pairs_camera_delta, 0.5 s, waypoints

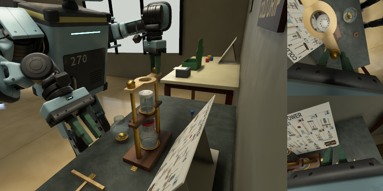R -128 102 393, 61 79 -2, -51 37 -78, 18. L 49 -113 680, 6 92 39, -41 -34 85, 36. Base. Camera 519, -7 -92 -39

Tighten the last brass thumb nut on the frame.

R: position x=+0 y=+0 z=+0 | L: position x=+0 y=+0 z=+0 rotation rx=-3.9 ry=-57.9 rz=-24.6
